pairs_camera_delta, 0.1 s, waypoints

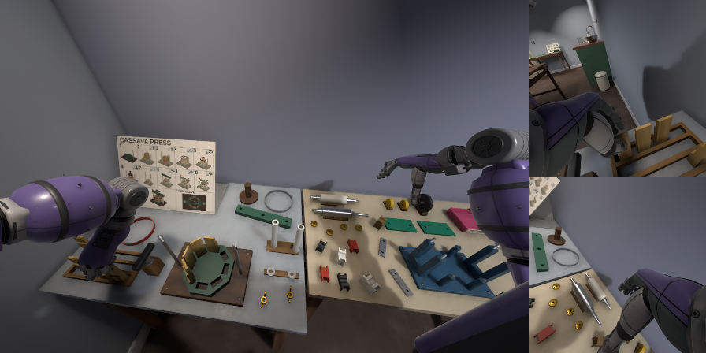R 394 33 527, 0 76 65, -29 -62 73, 96, tips 15 -12 123, 21 106 124, 4 106 125, -13 107 122. L -444 236 487, -37 68 63, 12 -64 76, 16, tips 15 -31 125, 24 -63 126, 6 -63 126, -10 -40 66. Base. Camera 605, 0 -76 -65

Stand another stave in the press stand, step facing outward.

R: position x=+0 y=+0 z=+0 | L: position x=+0 y=+4 z=+4 rotation rx=-0.1 ry=-0.3 rz=-0.5 grip=-9 thumb thumb_x=+0 thumb_y=-5 thumb_z=+0 index index_x=+0 index_y=+4 index_z=+0 middle middle_x=+0 middle_y=+5 middle_z=+0 ring ring_x=+0 ring_y=-1 ring_z=-1 | base forward=+0 left=+0 turn_left=+0.0
